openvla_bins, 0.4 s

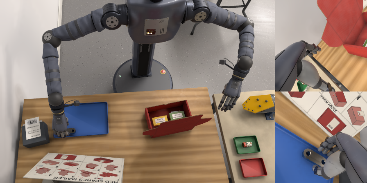R -395 209 1358, -2 39 92, 6 92 -39, 39, tips 15 20 124, 21 73 125, 4 74 125, -13 73 122, -27 75 109. L 452 45 1295, -15 61 78, 37 -70 62, 96, tips 15 12 123, 21 -106 124, 4 -106 125, -13 -106 122, -28 -104 102. Base. Camera 1383, 4 -41 -91

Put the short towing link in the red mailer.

128 135 145 128 128 128 91 128 130 128 128 128 128 128 127 128 128 128 128 128 128 128 128 128 128 128 128 128 255 128 128 128 128 128 128 128 128 128 128 128 128 128 128 128 128 128 128
